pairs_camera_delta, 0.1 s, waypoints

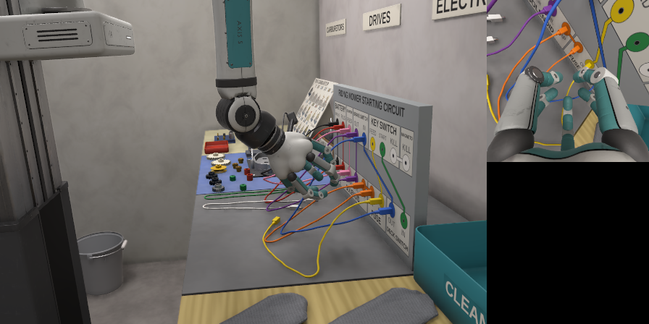R 171 43 907, 72 54 44, 22 42 -88, 38, tips 0 -27 146, 26 -8 146, 16 21 147, -16 21 146, -25 -8 146. Base. Camera 416, -6 -97 -25

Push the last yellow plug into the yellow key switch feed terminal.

position x=-67 y=+2 z=+10 rotation rx=-3.3 ry=-17.3 rz=-1.3 grip=+1 thumb thumb_x=+0 thumb_y=+1 thumb_z=+0 index index_x=+0 index_y=+0 index_z=+0 middle middle_x=+0 middle_y=+0 middle_z=+0 ring ring_x=+0 ring_y=+0 ring_z=+0 little little_x=+0 little_y=+0 little_z=+0 | base forward=+0 left=+0 turn_left=+0.0
